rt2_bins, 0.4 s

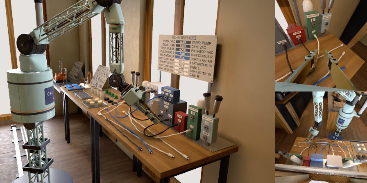R 894 -156 142, 72 -2 -69, -4 -100 -1, 28. Base. Camera 947 -1480 639, -12 96 -24, 99 13 2

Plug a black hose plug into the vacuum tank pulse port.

0 108 98 116 130 130 72 215 128 128 128
